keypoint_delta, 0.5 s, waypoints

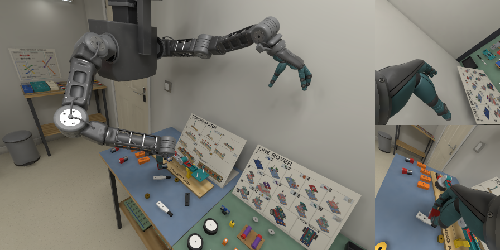R -83 618 689, 0 100 1, -23 -1 97, 15, tips 16 30 124, 25 59 126, 6 60 124, -10 43 56. L 406 139 658, 25 96 14, -84 14 52, 96, tips 15 12 123, 21 -106 124, 4 -106 125, -13 -107 122. Base. Camera 1591, 5 47 88, 100 -10 0

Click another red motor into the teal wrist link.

R399545468506499521491500478t503527490i497486495m500488494r500500500 L500500500t500500500i500500500m500500500
